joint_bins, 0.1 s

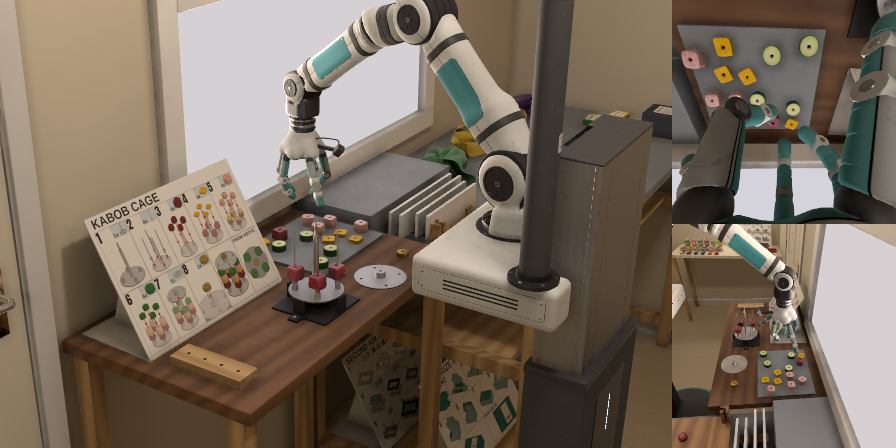R joints 12 36 91 2 53 -51, 640 -114 1023, 1 2 -100, 79 61 3, 36, tips 0 -26 147, 112 -36 130, 16 21 147, -15 22 147, -113 -37 129. Torso joints 754. Base. Camera -640 1687 1918, 50 -76 -41, -84 -55 0

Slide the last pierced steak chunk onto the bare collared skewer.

128 142 109 127 134 124 58 128 128 128 128 128 128 128 128 128 128 128 128 128 128 128 128 128 128 128
